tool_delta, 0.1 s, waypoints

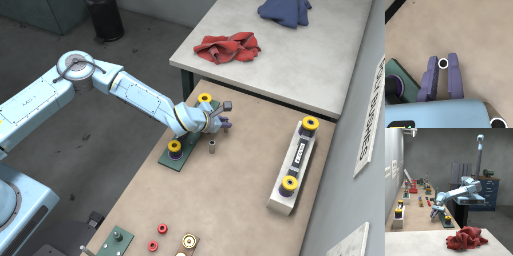R 87 787 594, 75 58 32, 39 1 -92, 15. Camera 843, -3 80 59, 100 4 0

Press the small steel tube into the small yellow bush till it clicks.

R511496481500500500485
